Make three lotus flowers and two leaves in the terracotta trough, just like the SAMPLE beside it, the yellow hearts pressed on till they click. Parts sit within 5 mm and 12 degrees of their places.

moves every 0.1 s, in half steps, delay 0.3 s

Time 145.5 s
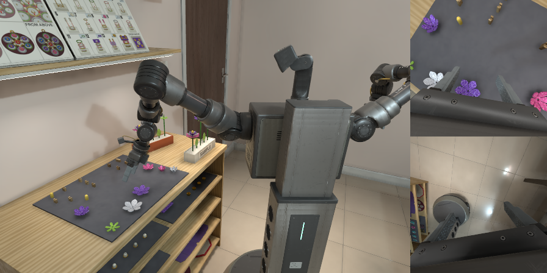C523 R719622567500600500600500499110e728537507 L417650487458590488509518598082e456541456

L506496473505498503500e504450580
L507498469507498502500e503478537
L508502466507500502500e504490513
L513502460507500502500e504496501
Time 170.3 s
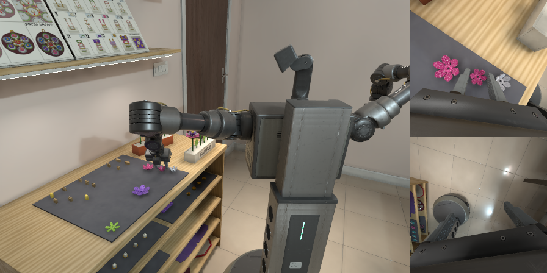C523 R719622567500600500600500499110e728537507 L447660529506588547599500488037e450568442

L499456504e512478498
L495438525499496498500e505468509
L492428550499492496497
L491434578497488497500
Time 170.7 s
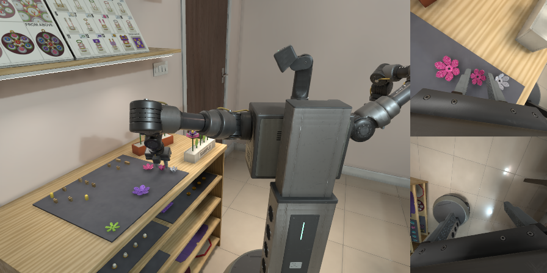C523 R719622567500600500600500499110e728537507 L447656529506588547599500488035e451565442

L490444595498486499500
L492448603499484498497
L496446602500482500500
L499444599501482502500
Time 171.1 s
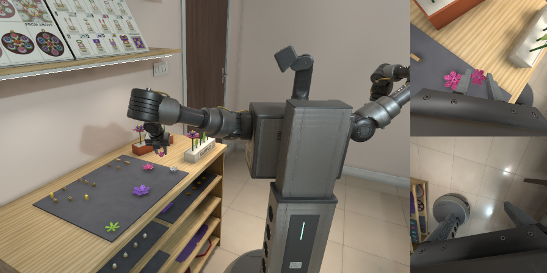C523 R719622567500600500600500499110e728537507 L445642543504589545600498495033e447558453

L500442601501482502500
L500442601501482502497
L500442601501482502500
L499442599503482503500
